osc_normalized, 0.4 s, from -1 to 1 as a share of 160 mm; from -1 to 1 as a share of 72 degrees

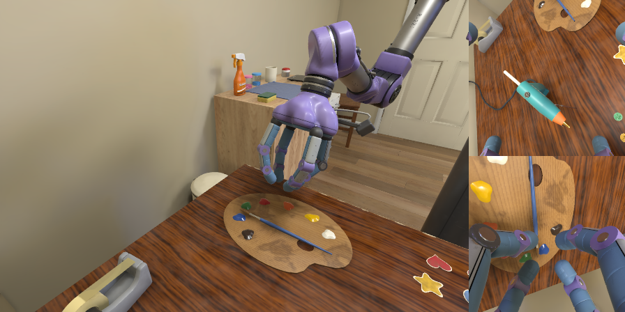R 665 -314 124, 43 1 -90, 73 -59 34, 36, tips 0 -28 179, 27 0 179, 0 28 179, -28 0 179. L 706 52 158, 24 -79 -57, -96 -28 -1, 195, tips 0 110 179, 110 0 179, 0 -110 179, -110 0 179. Camera 1020 -82 415, -59 -64 -49, -73 68 -2

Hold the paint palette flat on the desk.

[-0.214, -0.093, 0.380, -0.061, -0.170, -0.018, 0.63, 0.000, 0.000, 0.000, 0.000, 0.000, 0.000, 0.000, 0.000, 0.000, 0.000, 0.000, 0.000, 0.000, 0.000, 0.000, 0.000, 0.000, 0.000, -1.00, 0.000, 0.000, 0.000, 0.000, 0.000, 0.000, 0.000, 0.000, 0.000, 0.000, 0.000, 0.000]
